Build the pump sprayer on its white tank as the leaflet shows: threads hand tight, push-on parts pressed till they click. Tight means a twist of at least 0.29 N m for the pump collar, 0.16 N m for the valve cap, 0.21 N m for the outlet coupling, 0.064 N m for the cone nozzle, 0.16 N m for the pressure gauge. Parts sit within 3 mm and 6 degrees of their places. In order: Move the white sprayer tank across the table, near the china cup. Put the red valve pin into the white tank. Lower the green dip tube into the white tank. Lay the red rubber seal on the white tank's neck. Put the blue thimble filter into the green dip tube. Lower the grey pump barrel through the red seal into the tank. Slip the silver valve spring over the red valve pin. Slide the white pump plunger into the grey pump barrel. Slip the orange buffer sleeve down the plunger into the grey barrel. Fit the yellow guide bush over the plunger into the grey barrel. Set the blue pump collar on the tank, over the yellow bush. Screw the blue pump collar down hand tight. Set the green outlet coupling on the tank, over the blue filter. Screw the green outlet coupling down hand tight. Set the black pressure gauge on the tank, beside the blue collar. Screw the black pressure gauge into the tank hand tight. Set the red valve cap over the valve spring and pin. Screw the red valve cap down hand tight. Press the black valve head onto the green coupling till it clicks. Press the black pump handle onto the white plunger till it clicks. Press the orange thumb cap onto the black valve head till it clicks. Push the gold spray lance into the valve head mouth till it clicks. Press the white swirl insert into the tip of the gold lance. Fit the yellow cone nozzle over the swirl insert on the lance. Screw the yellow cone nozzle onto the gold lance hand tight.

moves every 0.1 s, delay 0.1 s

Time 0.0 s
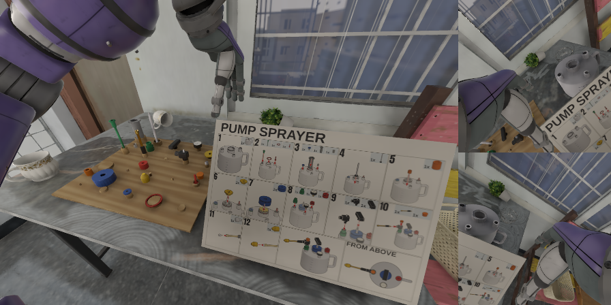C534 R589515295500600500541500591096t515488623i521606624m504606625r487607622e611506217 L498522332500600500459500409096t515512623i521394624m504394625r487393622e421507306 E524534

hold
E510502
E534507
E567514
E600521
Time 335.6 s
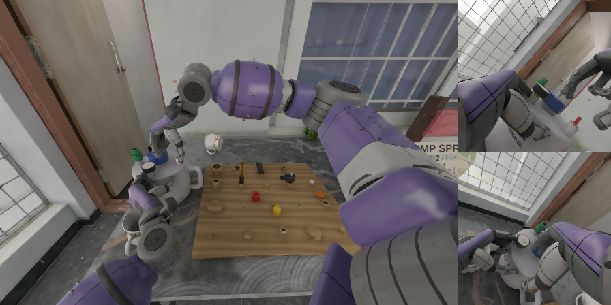C531 R459558344499600501409499541058t515510624i524583625m506583625r490540566e553520331 L445575341508513599597520489040t518491625i515416626m506456574r490460566e429581227 E452531

R551516504499501499500
R551516504500502499500 Lt499497500i500502500
R551516504 Lt499497499
R551516504499501499500
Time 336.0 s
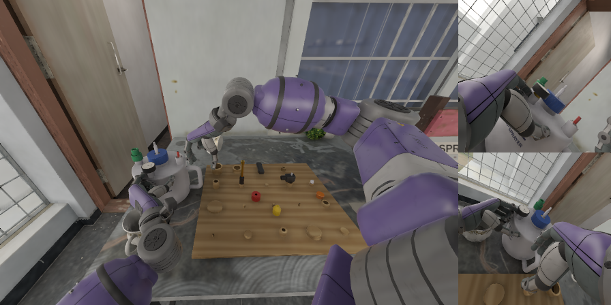C531 R481565345500600501410499543058t515510624i524583625m506583625r490540566e574527324 L445575341508513599597520489040t518491625i515416625m506456574r490460566e429581227 E452531

R551516504499502500500 Li500502500
R550516503e536518468 Lt499498500e501500501
R548515503500501499500e531518468 Li500501500
R529509502
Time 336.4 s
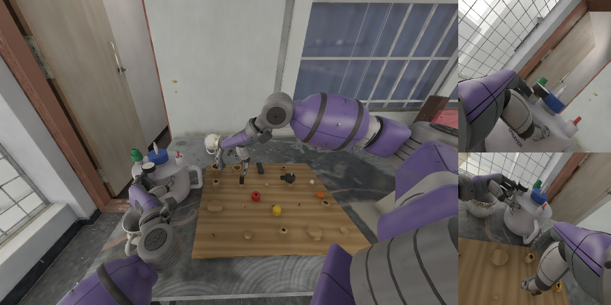C531 R504572347499600500411499545058t515510624i524583625m506583625r490540566e592535311 L445575341508513599597520489040t517491624i515416625m506456574r490460566e429581227 E452531

hold
Lt499499500
R499500501
Li499500500
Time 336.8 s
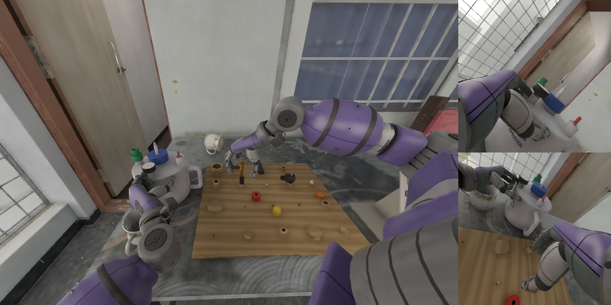C531 R509574347500600500411500545058t515510624i524583625m506583625r490540566e597538306 L445575341508513599597520489041t517491624i515416625m506456574r490460566e430581227 E452531

R502500500 L500500500
R506502500
R512504500
R517506501500501500500 Lt499499500
R518506502
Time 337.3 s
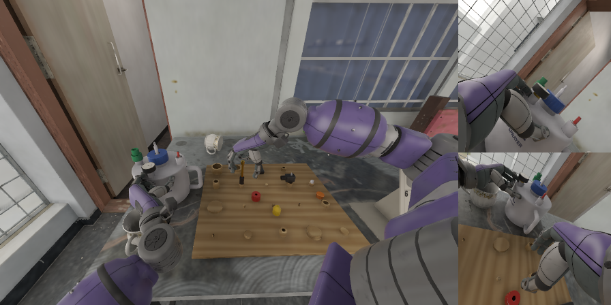C531 R511575347500600500411500545058t515510624i524583625m506583625r490540566e598539304 L445575341508513599597520489041t517491624i515415625m506456574r490460566e430581227 E452531

R514505501
R513506501 Li500499500
R515511501500501500500
R516518501
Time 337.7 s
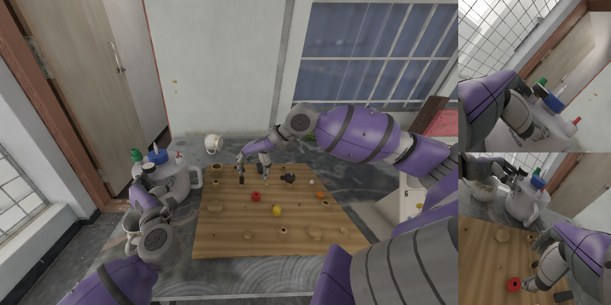C531 R518577348500600500411500546058t515510624i524583625m506583625r490540566e602540298 L445575341508513599597520489041t517491624i515415625m506456574r490460566e429581227 E452531

R510527501e504507491
R504531501
R501527500 Lt500499500
R500518500 Lt501500500
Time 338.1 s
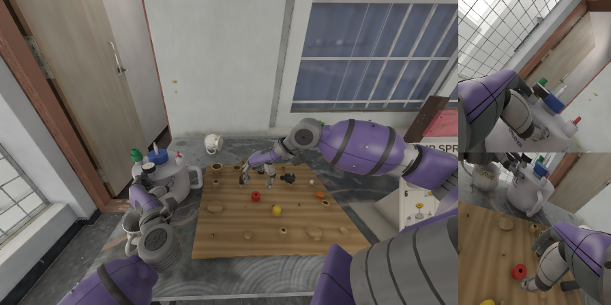C531 R523589348500600500411500547058t515510624i524583625m506583625r490540566e604542294 L445575341508513599597520490041t516491624i515414625m506456574r490460566e430581227 E452531

R500509500
hold
Li500501500
R500500500
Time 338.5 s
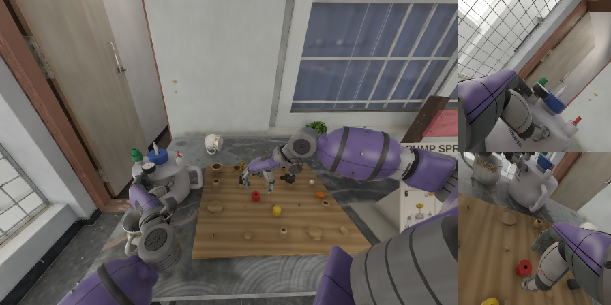C531 R523593348500600500412500547058t515510624i524583625m506583625r490540566e604542294 L445575341508513599597520490041t517492624i515415625m506456574r490460566e430581227 E452531

R500502500t500506500i500496500m500496500
R499507499t500507500i500495500m500495500
R499511499i500495500
R499511499t500504500i500495500m500495500
R500510500t500504500i500495500m500496500 Li499500500
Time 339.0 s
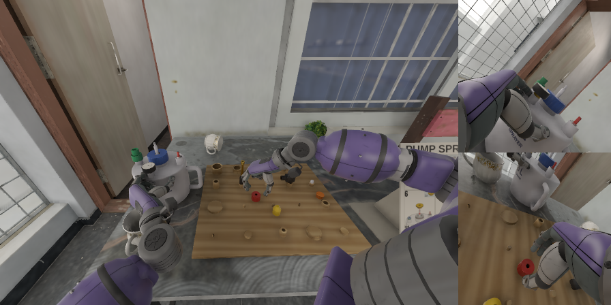C531 R523596348500600500411500547048t515516624i524579625m506579625r490540566e604542294 L445575341508513599597520490041t517492624i515415625m506456574r490460566e430581227 E452531

R500509500i500495500m500496500
R500507500t500504500i500495500m500496500
R500504500t500504500i500495500m500496500
Rt500504500i500495500m500496500
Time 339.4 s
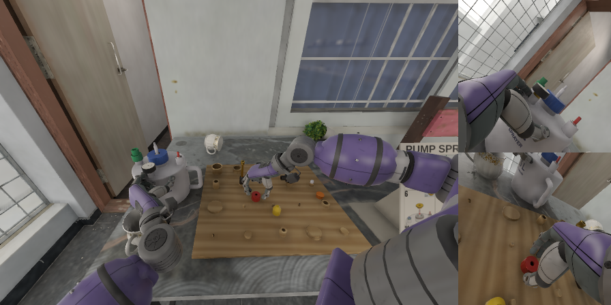C531 R523600348500600500412500547037t515521624i524572625m506573625r490540566e604542295 L445575341508513599597520490041t517492624i515415625m506456574r490460566e430581227 E452531

Rt499504500i500495500m500496500
Rt499504500i500495500m500496500
Rt500504500i500495500m500496500
Rt500499500i500500499m500496500
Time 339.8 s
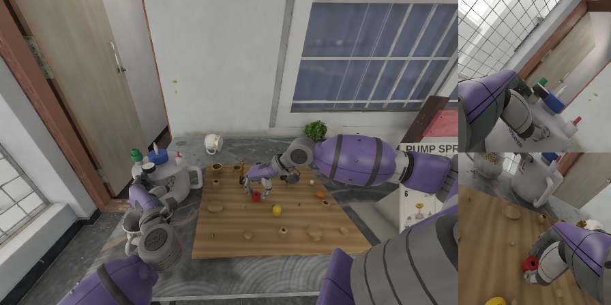C531 R523600348500600500412500547028t515525625i524567626m506568625r490540566e604541295 L445575341508513599597520490041t517492624i515415625m506456574r490460566e430581227 E452531

Ri500501500m500496501
Rt501504499i500498500m501500500
Rt501512498i499494499m500498499r500500499 Li501500500
Rt501515497i499492498m500497498r500500497
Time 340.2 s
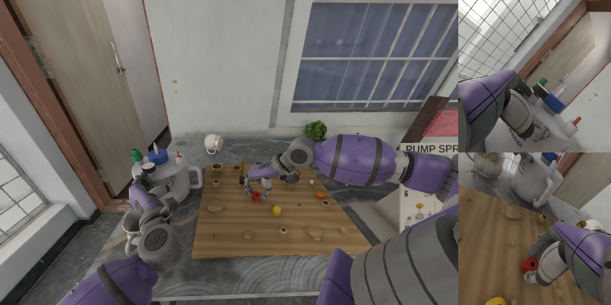C531 R523600348500600500412500547027t515524624i524566626m506566626r490540566e604542295 L445575341508513599597520490041t517492624i515415625m506456574r490460566e430581227 E452531

Rt501512497 Lt501500500
Rt501512497m500495498r500500497
R499501500r500500497 Li499500500
hold
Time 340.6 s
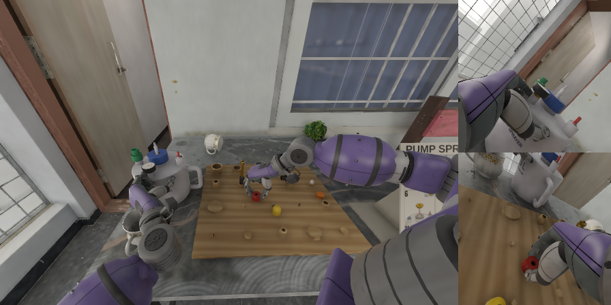C531 R523600348500600500412500547024t515526624i524565625m506566625r490540563e604542295 L445575341508513599597520490042t518492624i516415625m506456574r490460566e430581227 E452531

Rr500500497
hold
Rr500501497
R500500500
R500496500e501504498
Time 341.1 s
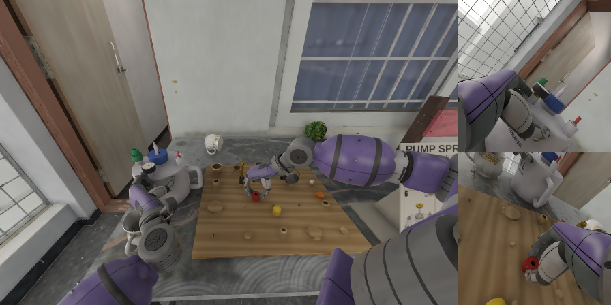C531 R522600348500600500412500547024t515526624i524565625m506566625r490540558e604541295 L445575341508513599597520490042t518492624i515414625m506456574r490460566e430581227 E452531

R500490500r500501499
R498483500500500499500
R496476499500500498500
R489470498502501496500r500501499
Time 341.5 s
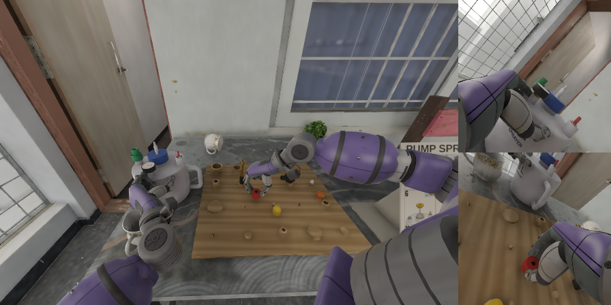C531 R522595348500600500412500547024t515526624i524565625m506566625r490542557e604542295 L445575341508513599597520490042t518492624i515414625m506456574r490460566e429581227 E452531

R479464498503502494500
R469464499504502493500t501513497i499493498m500494498
R462467501505502494500t502515496i499492498 Lt499500500
R459472502504503496500t502516496i499491498m499493498 Lt498500500
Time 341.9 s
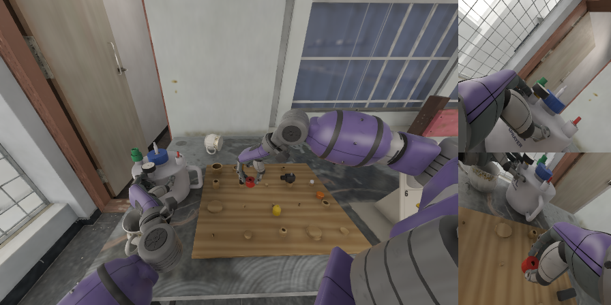C531 R514581347508600505413505549024t515526624i524565625m506566625r490543556e599538303 L445575341508513599597520490042t518492624i515414625m506456574r490460566e429581227 E452531

R458475503504504497500m499493497
R457476504503504499500 Lt498500500
R455476505502504501500 Lt498500500
R456477506501504502500e460481522 Li500501500
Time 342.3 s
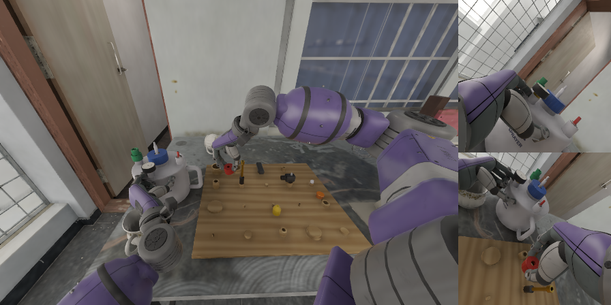C531 R495569349514599509416506554023t515527624i524565626m506566625r490543556e583531319 L445575341508513599597520490042t516492624i515414625m506456574r490460566e430581227 E452531

R457477507500504503500e463479518 Lt498499500
R456476509500505504500
R458478510498505505500
R462480510497505506500
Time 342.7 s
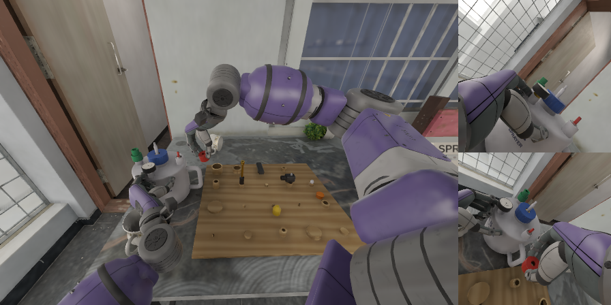C531 R473557352510599508420503560023t515527624i524565626m506566625r490543556e560521329 L445575341508513599597520490042t514492624i515415625m506456574r490460566e430581227 E452531

R466483511496505506500
R472489510496504505500 Lt500499500i499500500
R479497509497503504500
R488505506498502503500 Lt501499500
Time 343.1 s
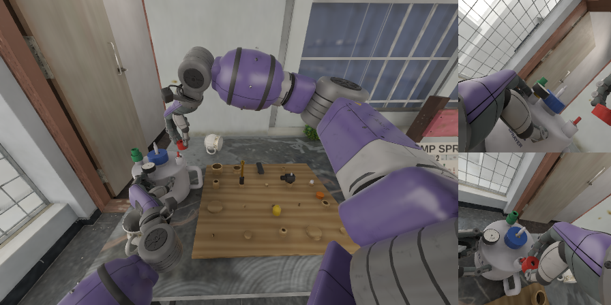C531 R460551356503600502424501565023t515527624i524565626m506566625r490543556e551518331 L445575341508513599597520490042t514492624i515415625m506456574r490460566e430581227 E452531

R493511504
R497510502 Lt502500500
hold
Lt502500500
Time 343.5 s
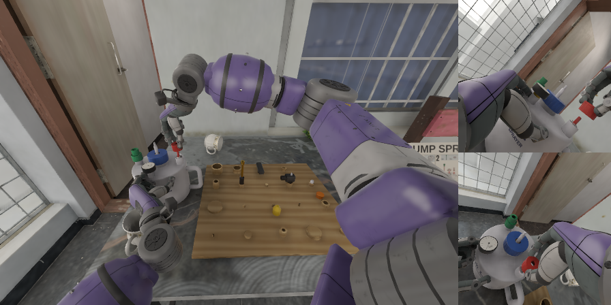C531 R456554358501600500425501566023t515527624i524565626m506566625r490543556e548519332 L445575341508513599597520490042t515492624i515414625m506456574r490460566e430581227 E452531

hold
Lt499500500
R500501501500500501500
R500502502499500503500
R499502502499500503500 Li500501499
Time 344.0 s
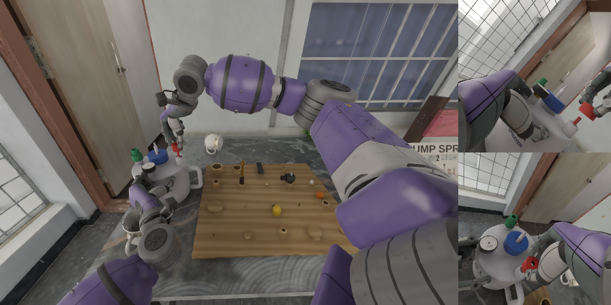C531 R456555358499600500425500566023t515527624i524565626m506566625r490543556e549520332 L445575341508513599597520490042t515492624i515415625m506456574r490460566e430581227 E452531

R499502502499500503500e504498499
R500502503499500503500e504498499
R500502503499500503500e503503500
Li500500501
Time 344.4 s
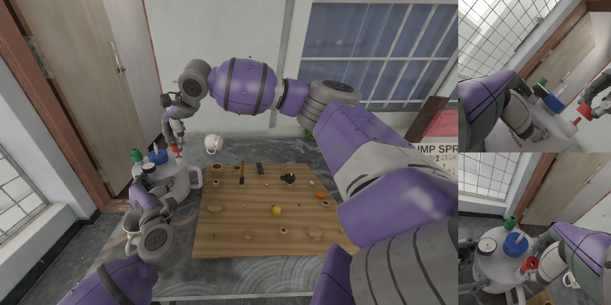C531 R456556359495600498425497566023t515527624i524565626m506566625r490543556e551520332 L445575341508513599597520490042t515492624i515415625m506456574r490460566e430581227 E452531

hold
Rt501517495i498491497
hold
hold
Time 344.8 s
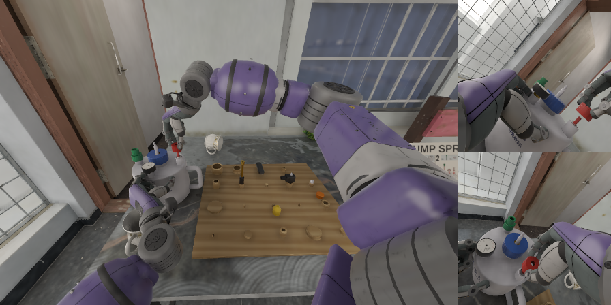C531 R456556359494600498425497566023t515527624i524564626m506566625r490543556e551520332 L445575341508513599597520490042t515492624i515415626m506456574r490460566e430581227 E452531

R501502500
R501505500
R500506500
R500506499
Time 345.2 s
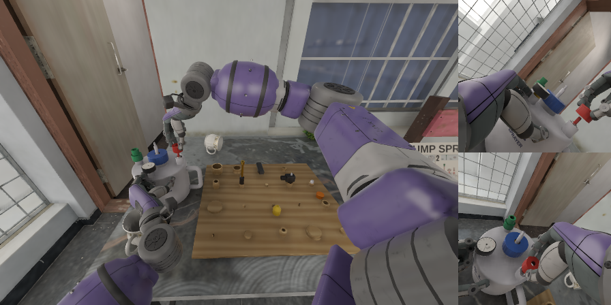C531 R456557359494600498425497566023t514527624i524564625m506566625r490543556e551521332 L445575341508513599597520490042t515492624i515415626m506456574r490460566e430581227 E452531

R500506499
R500506500
R500507500
R500507500
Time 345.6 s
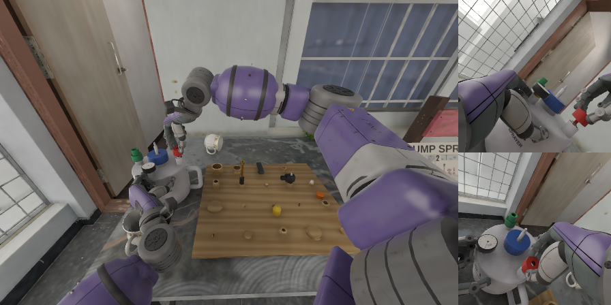C531 R456560359494600498425497566023t514527624i524564625m506566625r490543556e552522332 L445575341508513599597520490042t515492624i515415626m506456574r490460566e430581227 E452531

R500506500
R500506500t503516496
R500506500
R500506500
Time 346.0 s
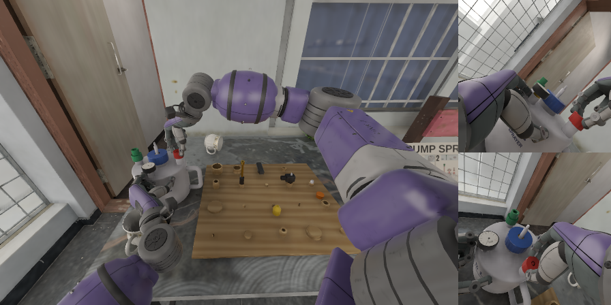C531 R456563359494600498425497566023t515527624i524564625m506566625r490543556e552523332 L445575341508513599597520490042t515492624i515415626m506456574r490460566e430581227 E452531

R500504500
hold
Li500500499
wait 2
R500501500500506500500
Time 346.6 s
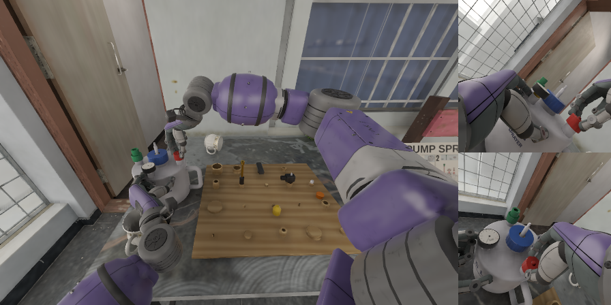C531 R456564359494600498425497566023t515527624i524564625m506566625r490543556e552523332 L445575341508513599597520490042t515492624i515414625m506456574r490460566e430581227 E452531

R500501500500513500500 L500501500
R500501500500517500500 Li499500501
R500501500500519500500e490495501 L500501500
R500501500500520500500
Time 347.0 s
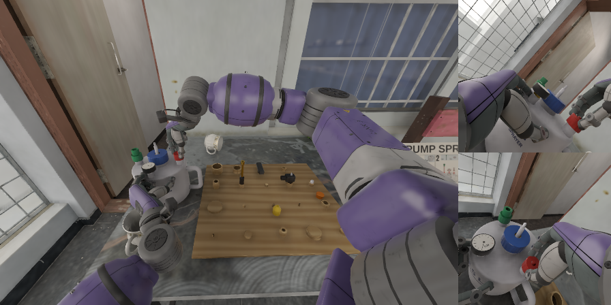C531 R456564359493600499443497582023t515527624i524564625m506566625r490543556e549522332 L445576341508513599597520490042t515492624i515414625m506456574r490460566e430581227 E452531

R500501500500519500500
R500501500500519499500
R500501500500519499500e484495501
R500501500500519500500 Li500501500
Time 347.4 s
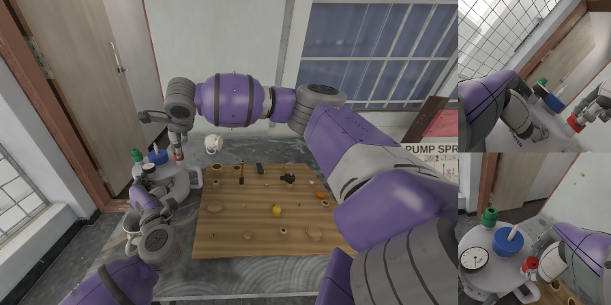C531 R456564359493600501466497594023t515527624i524564625m506566625r490543556e545521333 L445576341508513599597520490042t515492624i515414626m506456574r490460566e430582227 E452531

R499501500500519500500
R499501500500519500500
R500501500500519500500e482495499
R500501500500519499500
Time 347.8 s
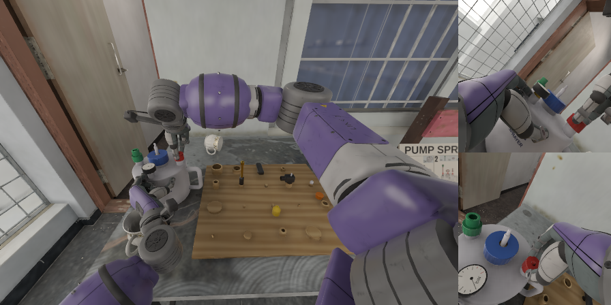C531 R456564359493600503498497600023t515527624i524564625m506566625r490543556e536519333 L445576341508513599597520490042t515492624i515414626m506456574r490460566e430582227 E452531

R499501499500519499500
R499501500500519500500 Li499501499
R499501500500519500500
R499501500500519500500e481497497
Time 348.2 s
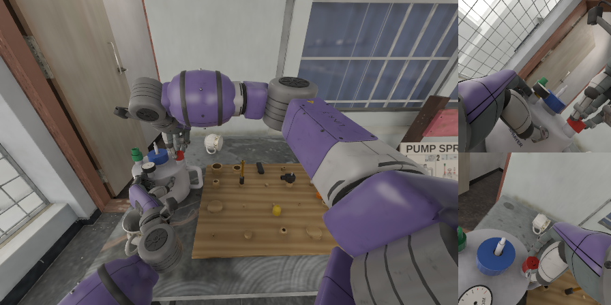C531 R456564359494600505523497597023t514527624i524564625m506566625r490543556e530518332 L445575341508513599597520490042t515492624i515414625m506456574r490460566e430581227 E452531

R499502500500519500500 Li499501500
R499502499500519499500e479495495
R499501499499519499500e479489493
R499501500499519500500e482486492
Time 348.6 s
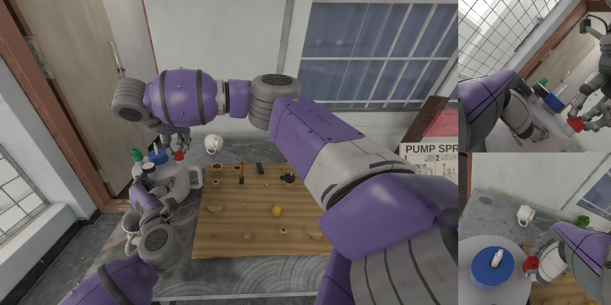C531 R456564359497600506551497586023t514527624i524565625m506566625r490543556e521516331 L445575341508513599597520490042t515492624i515414625m506456574r490460566e430581227 E452531

R499502500500519500500e481486491 Li499502500
R499502500500519500500e480487490
R499501500500519500500e481490490
R499501500500518500500 Lt500499500
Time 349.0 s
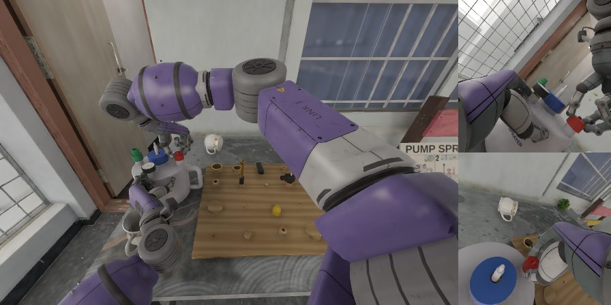C531 R456564359498600507574497567023t514527624i524565625m506566625r490543556e512510327 L445575341508513599597521490042t515492624i515414625m506456574r490460566e430581227 E452531

R499502500500517500500e483502494
R499502500499512500500
Li499502501
hold
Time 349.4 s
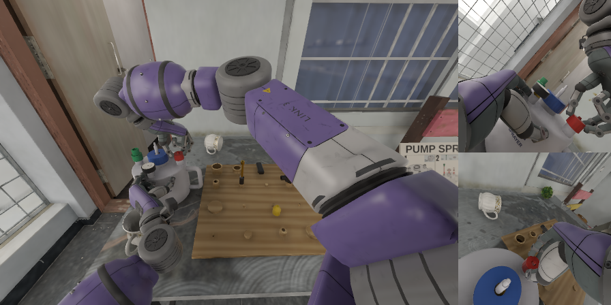C531 R456564359500600506587497550023t514527624i524565625m506566625r490543556e506510324 L445575341508513599597520490042t515492624i515414625m506456574r490460566e430581227 E452531

hold
R499501500500500500500t502514497 L500502501
Rt501506499i499496499m500497499 L500503501
Rt500499500i500501500m500501500
R499502500500499500500i500501500
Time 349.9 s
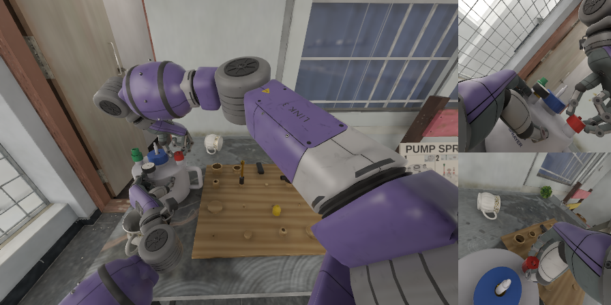C531 R456564359500600507587497550024t514527624i524565625m506566625r490543556e505510324 L445576341508513599597521490042t515492624i515414626m506456574r490460566e430582227 E452531

Rt500498500i500501500m500501500
R500501500500499500500t500498500i500502500m500502500 Li499503499
R500501500500494500500t500496500i500503500m500504500
R500500500500488500500t501495500i499507500m500506500r500498504e510493502
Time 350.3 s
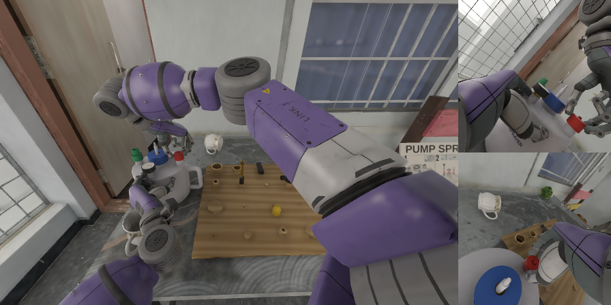C531 R456564359500600507585497552029t514525624i524568626m506569625r490543556e506510324 L445576341508513599597521490042t515492624i515414626m506456574r490460566e430582227 E452531

R500500501500484500500r500497506
R500500501500482500500i500503500m501501500r500498507
R501500501499481500500r500500506
R500500500499481500500i500499500 Li498503500
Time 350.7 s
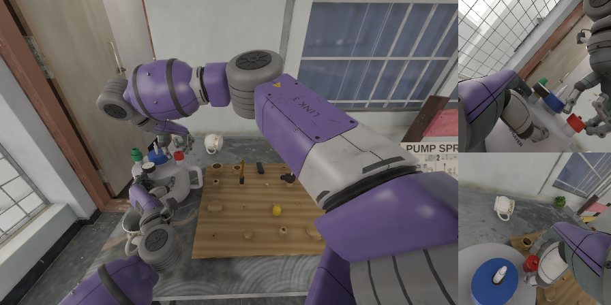C531 R456564359498600507573496569039t515520624i524574626m506574625r490540561e511508325 L445575341508513599597521490042t515492624i516414625m506456574r490460566e430581227 E452531

R500500500500481500500
R500500500500481500500r500500501
R500500501500481501500e518495503
R500500501500481501500
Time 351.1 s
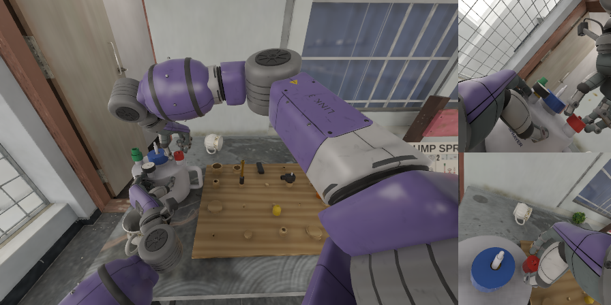C531 R456564359497600505550497587038t515520624i524573626m507573625r490541565e519507328 L445575341508513599597521490042t515492624i515414625m506456574r490460566e430581227 E452531

R501500500500481500500
R500500500500481500500e522511507
R500500500500481500500
R501501501500482500500
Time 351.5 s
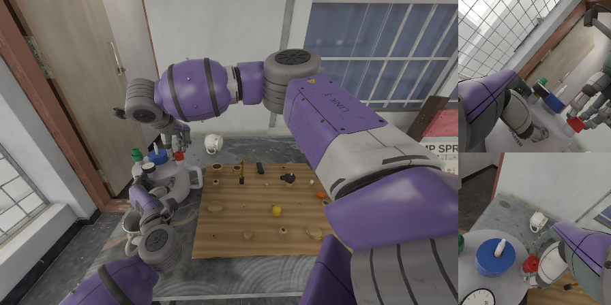C531 R456564359495600504522497598038t515520624i524573626m507573625r490540566e528508330 L445576341508513599597521490042t515492624i515414625m506456574r490460566e430582227 E452531

R500500501500481501500 Lt500499500
R500500501500481500500
R501500500499481500500
R500500500499481500500
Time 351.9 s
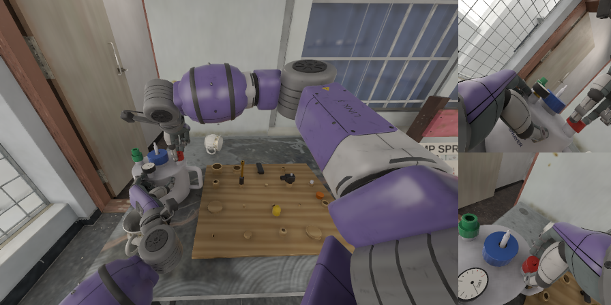C531 R456564359494600503493497600038t515520624i524573626m507573625r490540566e536511331 L445576341508513599597521490042t515492624i515414625m506456574r490460566e430582227 E452531

R500500501500482500500
R500501501500482500500e518502499 Lt501499500
R501501501500481501500 Li498504500
R501500501500481501500
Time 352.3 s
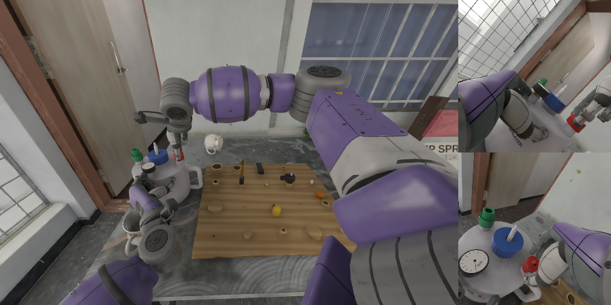C531 R456564359494600501461497592038t515520624i524573626m507573625r490540566e546513331 L445575341508513599597521490042t515492624i515414625m506456574r490460566e430582227 E452531

R500500501500481500500 Lt501499500
R500501500499481500500 Lt502499500
R500500500499484500500
R501500501500486500500
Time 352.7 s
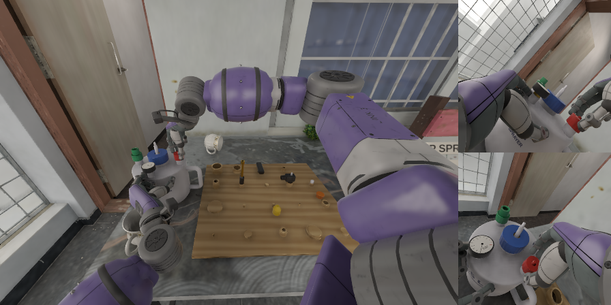C531 R456564359494600498437497577038t515520624i524573626m507573625r490540566e551516331 L445575341508513599597521490042t516492624i515415625m506456574r490460566e430581227 E452531

R500500501500492500500
Lt501499501
hold
hold
